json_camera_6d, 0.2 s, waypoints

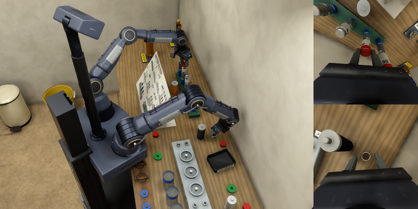R 337 154 1714, -23 43 88, 76 -48 43, 52. L 180 -266 1905, 18 57 80, -64 -55 53, 33. Base. Camera 1416, -2 -68 -73
{"right": {"position": [0.337, 0.154, 1.714], "rotation": [-0.608, -0.765, 0.214, 0.761, -0.484, 0.432], "gripper": 0.052}, "left": {"position": [0.180, -0.266, 1.905], "rotation": [-0.745, 0.610, -0.271, -0.644, -0.549, 0.534], "gripper": 0.033}, "base": [0.000, 0.000, 0.000]}

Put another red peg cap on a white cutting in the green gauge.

{"right": {"position": [0.338, 0.172, 1.733], "rotation": [-0.608, -0.765, 0.213, 0.761, -0.484, 0.433], "gripper": 0.052}, "left": {"position": [0.181, -0.266, 1.904], "rotation": [-0.745, 0.609, -0.272, -0.644, -0.550, 0.532], "gripper": 0.056}, "base": [0.000, 0.000, 0.000]}
